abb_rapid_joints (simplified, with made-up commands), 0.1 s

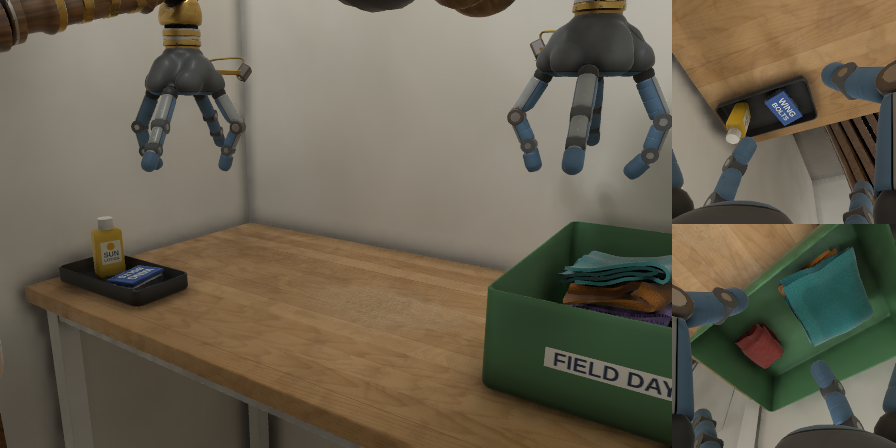R joints 20 12 -6 95 1 -106 73, 607 -378 238, 1 0 -100, 7 -100 0, 97, tips 0 -59 179, 146 0 158, 0 58 179, -146 0 158. L joints -64 -8 56 110 6 -105 122, 502 222 211, 0 0 -100, 37 -93 0, 100, tips 0 60 179, 145 0 158, 0 -59 179, -142 0 161. Torso joints 696. Base. Camera -181 -481 339, 83 50 -25, 52 -86 0
T_ROB_R: MoveAbsJ [19.6,11.7,-5.8,94.9,1.5,-105.9,72.7], v10, fine, tool0;
T_ROB_R: g_MoveTo 97.4;
T_ROB_R: Set_thumb [0.0,-59.0,179.3];
T_ROB_R: Set_index [145.7,0.2,157.8];
T_ROB_R: Set_middle [0.1,57.9,179.1];
T_ROB_R: Set_ring [-146.1,0.1,157.5];
T_ROB_L: MoveAbsJ [-63.9,-7.8,55.7,109.5,6.5,-104.9,122.1], v10, fine, tool0;
T_ROB_L: g_MoveTo 100.1;
T_ROB_L: Set_thumb [0.0,60.5,179.3];
T_ROB_L: Set_index [145.5,0.1,157.6];
T_ROB_L: Set_middle [0.0,-59.2,179.1];
T_ROB_L: Set_ring [-142.2,0.2,161.1];
Set_torso [696.5];
Set_base [0.0,0.0,0.0];

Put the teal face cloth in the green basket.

T_ROB_R: MoveAbsJ [19.5,9.6,-6.5,97.5,1.0,-106.2,70.1], v150, fine, tool0;
T_ROB_R: g_MoveTo 128.8;
T_ROB_R: Set_thumb [0.0,-76.1,179.3];
T_ROB_R: Set_index [145.8,0.2,158.1];
T_ROB_R: Set_middle [0.1,75.9,179.1];
T_ROB_R: Set_ring [-146.1,0.1,157.7];
T_ROB_L: MoveAbsJ [-64.0,-8.1,54.8,109.9,6.8,-105.1,123.2], v40, fine, tool0;
T_ROB_L: g_MoveTo 131.2;
T_ROB_L: Set_thumb [0.0,77.4,179.3];
T_ROB_L: Set_index [146.0,0.1,157.1];
T_ROB_L: Set_middle [0.0,-77.2,179.1];
T_ROB_L: Set_ring [-145.2,0.2,158.4];
Set_base [0.0,0.2,0.0];
